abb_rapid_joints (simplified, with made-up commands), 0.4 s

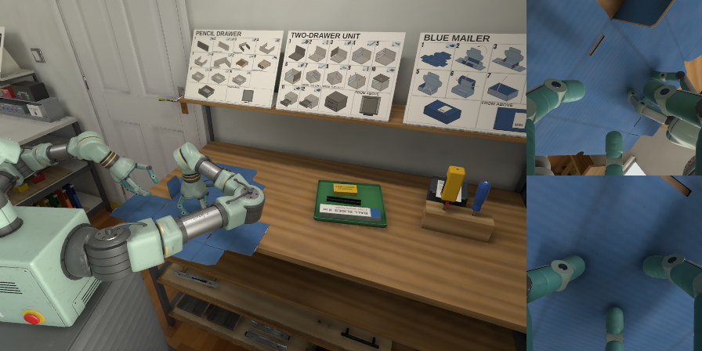R joints 78 52 -69 114 -139 131 29, 446 -265 17, 0 0 -100, -96 28 0, 60, tips 0 -38 146, 33 19 146, -33 19 146. L joints 92 21 -78 110 -115 78 35, 459 -85 109, 14 -57 -81, 81 -41 43, 60, tips 0 38 146, 33 -19 147, -33 -19 146. Torso joints 201. Base. Camera -417 -634 738, 84 12 -53, 11 -99 -4
T_ROB_R: MoveAbsJ [78.5,51.6,-68.6,113.7,-139.4,131.2,29.0], v10, fine, tool0;
T_ROB_R: g_MoveTo 60.3;
T_ROB_R: Set_thumb [0.0,-38.3,146.2];
T_ROB_R: Set_index [32.8,18.9,145.9];
T_ROB_R: Set_middle [-32.9,19.4,145.8];
T_ROB_L: MoveAbsJ [91.8,21.2,-77.9,109.8,-114.6,78.3,35.1], v10, fine, tool0;
T_ROB_L: g_MoveTo 59.8;
T_ROB_L: Set_thumb [0.0,37.7,146.4];
T_ROB_L: Set_index [33.2,-19.2,146.6];
T_ROB_L: Set_middle [-32.5,-18.9,146.5];
Set_torso [201.0];
Set_base [0.0,0.0,0.0];

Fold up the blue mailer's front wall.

T_ROB_R: MoveAbsJ [77.2,51.6,-68.8,113.8,-139.8,130.2,29.4], v20, fine, tool0;
T_ROB_R: g_MoveTo 39.4;
T_ROB_R: Set_thumb [0.0,-30.3,144.8];
T_ROB_R: Set_index [23.8,13.8,144.9];
T_ROB_R: Set_middle [-23.4,13.2,144.6];
T_ROB_L: MoveAbsJ [91.8,21.1,-77.9,109.5,-114.3,78.4,34.9], v10, fine, tool0;
T_ROB_L: g_MoveTo 60.0;
T_ROB_L: Set_thumb [0.0,38.5,146.8];
T_ROB_L: Set_index [33.3,-19.4,146.5];
T_ROB_L: Set_middle [-32.7,-19.2,146.5];
